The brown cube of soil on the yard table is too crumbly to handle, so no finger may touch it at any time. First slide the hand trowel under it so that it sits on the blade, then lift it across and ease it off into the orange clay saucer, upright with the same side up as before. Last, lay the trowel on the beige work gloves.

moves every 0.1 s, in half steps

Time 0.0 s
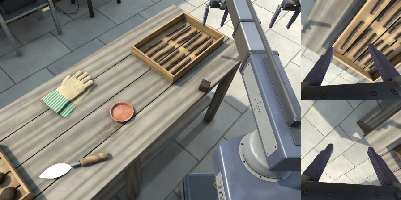C555 R673695503500600500400500499080e673632478 L588695502500600500400500499080e588632477

R499498498 L499498498
R499498503504500500500 L486498497501496502500
R500496507510500501500 L464498491503492501500
R500496512517500501500 L434496484504486502500
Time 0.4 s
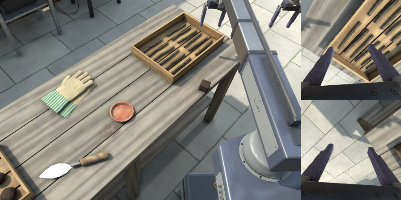C555 R673695505500600504400500499080e673632477 L583695501500600501400500495080e586632476

R500492516523500500500 L408496476505480504500
R498490520528500499500 L393496471506476506500
R499486522529500501500 L391496468506474506497
R500482523531500500500 L392496465507474507500
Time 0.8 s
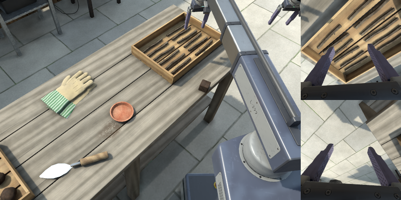C555 R673693509499597524400500499080e673632470 L561695496495600504403496477077e570632469

R500480523531500500500 L392496461507476507500
R499476522531500500500 L394496457506476506500
R500472519531500500500 L397496455506476506500
R500468516531500500500 L400494451505474509500
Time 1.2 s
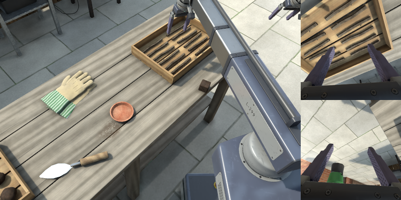C555 R673689514500590544400500499080e673632462 L539695487490599508408494460077e553632459

R500466516531500500500 L400494448505474509497
R500462516532500502500 L402494443506474506500
R501458513532500502500 L402494440506476506500
R501456509531500500500 L406494438505476509500
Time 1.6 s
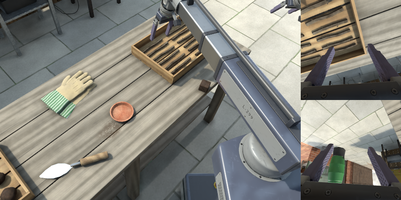C555 R673681517499578563400500499080e674632454 L518694475484598509418492444075e539632447

R500454507531500500500 L408494434505474509495
R500454507531500500500 L411494430505474509500
R500454504528500499500 L412492429505474509500
R501458502523500500500 L415492426505474509500
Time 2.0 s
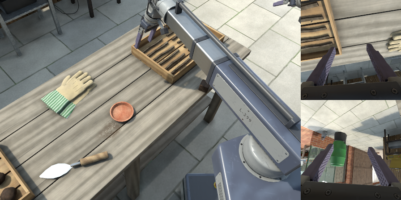C555 R672672518499563577400500499080e673632446 L499693461476597509431490429072e527632434

R502464499519500500500 L417492422505474509500
R502476499513500502500 L422492419505476509500
L424492418505476509497
L426490414505474509500
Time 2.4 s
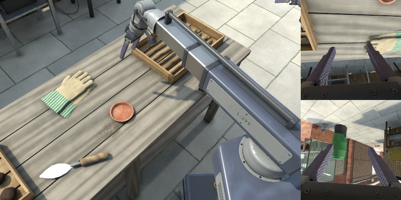C555 R673668518499557582400500499080e674632442 L482692443470595508445490417072e517632420

L429490410505474509496
L433490410505474509500
L435490406502474508500
L439490404504474510500
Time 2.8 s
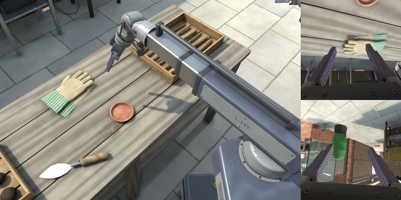C555 R672668518499557582400500499080e674632442 L468691424463593505462490408068e509632405

L445490402504474510500
R502496499 L447488399504474510500
L451488397504474510497
L455488396504474510500
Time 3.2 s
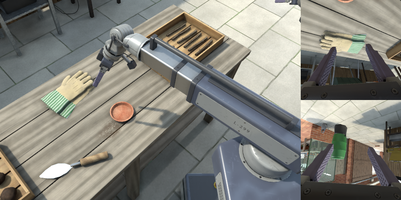C555 R672668518499557582400500499080e674632442 L457689403457590500481491402068e504632389

L458488392505474511500
L462488392505474511496
L469488392504474510500
L473488390502474511500
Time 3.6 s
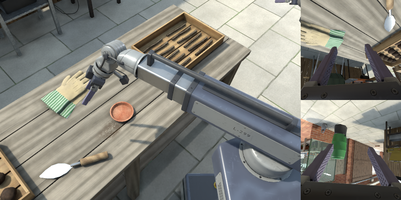C555 R673668518499557582400500499080e674632442 L449687380451587494500494400064e501632373

L477488390502474511500
L480486388503474512500
L485486387503474512497
L489486387502474511500
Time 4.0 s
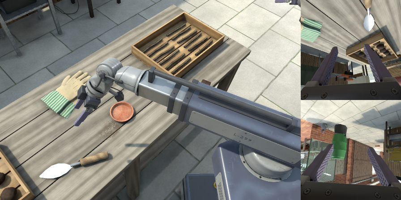C555 R673668518499557582400500499080e674632442 L445684356446583487519497402061e502632357

L494486387502474511500
L498486401502478511500
L502488423501484509500
L504492453500490504500
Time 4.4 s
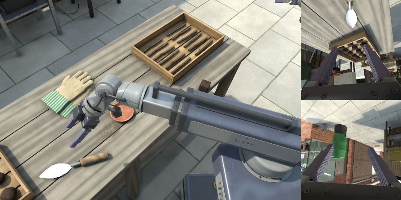C555 R673668518499557582400500499080e674632442 L445682338443580480533500406061e504632344

L503496482499494503500
L501498497
hold
hold
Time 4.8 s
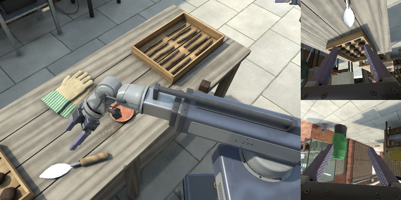C555 R672668518499557582400500499080e674632442 L444682336443580479535500406061e504632342

R500502500 L501502502
R500510500e499512498 L501510502e500512500
R500522500e499524498 L502522499e502524499
R502534499e500536500 L502532499e502536499
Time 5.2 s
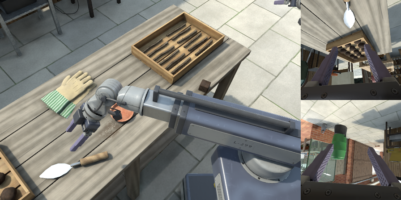C555 R672672518499557582400500499080e674635442 L445686336443580479535500406061e504635342

R503544501e501542502 L500544500e499542498
R503552501e500546504 L501552502e495546499
R500558500e499546505 L503558501e492546498
R500556500502500499500e498546504 L502556499e495546499
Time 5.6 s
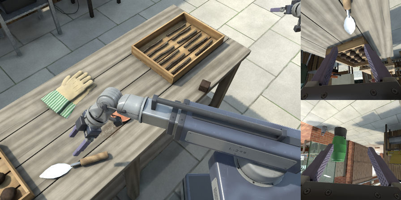C555 R672682518499559581400500499080e674644443 L445696336445581480535500406061e504644342

R500550500e498546501 L500552500e497546499
R502548499e500546500 L500550500e500546500
R503552501e501546502 L503552501e500546500
R503550501e501546502 L503552501e499546498
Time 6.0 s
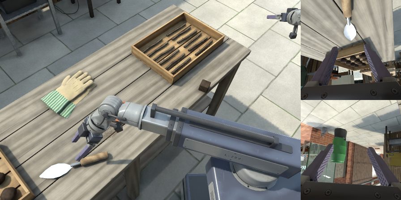C555 R672692518499559581400500499080e673654443 L445706336445581480535500406061e503654342

R501548502e500546500 L500550500e500546500
R502550499e500546500 L500552500e497546499
R500552500e501546502 L502552499e499546498
R502552499e501544502 L503552501e499544498
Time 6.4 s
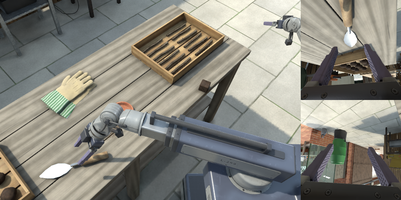C555 R672702518499559581400500499080e674664443 L445716336445581480535500406061e503664342

R500550500e500546500 L501550502e500546500
R502550499e500546500 L500552500e498546501
R500550500e500546500 L500550500e499546498
R503546501e502546499 L502546499e502546499
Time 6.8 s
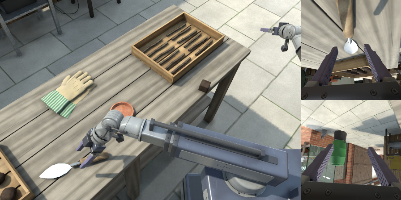C555 R672712518499559581400500499080e674674443 L444726336444581480535500406061e503674342

R501536502e501546494 L503538501e507546500
R502526499e500532496 L503526501e506532501
R500512500e501516497 L500512500e503516501
L500500500
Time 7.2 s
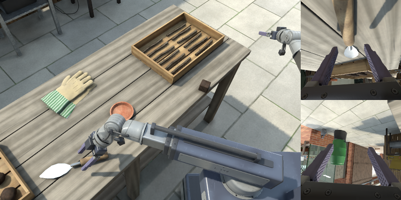C555 R672717518499557582400500499080e674681442 L444731336443580479535500406061e504681342

hold
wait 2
L503502501502500496500
L506508501502500492500
L508514505504500488500
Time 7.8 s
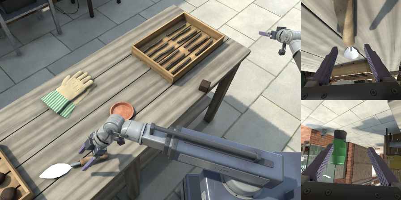C555 R672717518499557582400500499080e674681442 L445732337445581480535500406061e503681342

L509518506507502484500
L508518505506502482500
L509518504506500482500
L508516505506500482500
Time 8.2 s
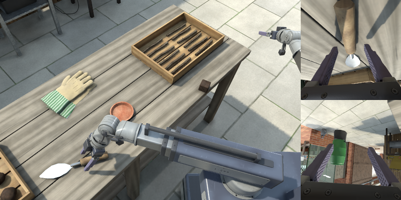C555 R672717518499557582400500499080e674681442 L447736338455588484534500406061e499681341

L507514503507500484485
L504512502505500485500
L504508502504500488500
hold
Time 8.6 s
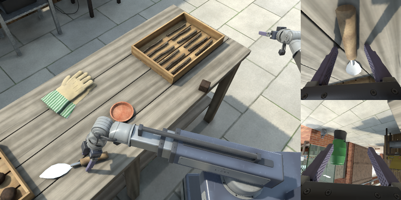C555 R672717518499557582400500499080e674681442 L447739338464593487534500406059e494681341

hold
hold
L500498500500500500460
L500498500500500500460
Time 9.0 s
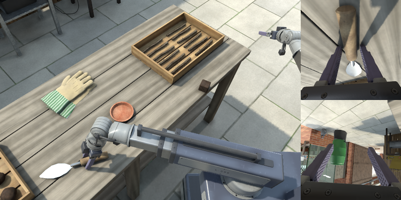C555 R672717518499557582400500499080e674681442 L447739338465593487534500406037e494681340

L502498499500500500463
hold
hold
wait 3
R502494499 L500492500
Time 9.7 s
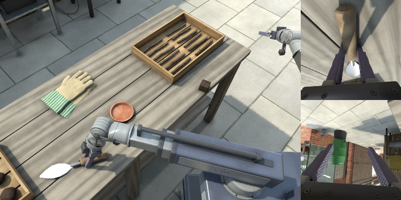C555 R672717518499557582400500499080e674681442 L447739338465593488534500406025e494681340

R502480499e500482500 L500480500e500482500
R502464499e500466500 L500462500e501466502
R502452499e501456497 L503450501e505456501
R500448500e499454498 L503444501e505454501
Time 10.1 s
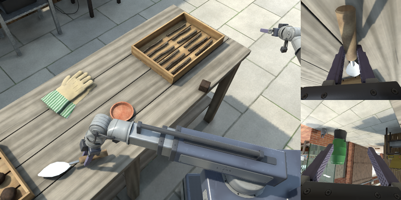C555 R672711518499557582400500499080e674675442 L447733338465593487534500406025e494675340

R501454502e500454500 L500450500e503454501
R501468502e501468502 L500464500e500468500
hold
R502498499
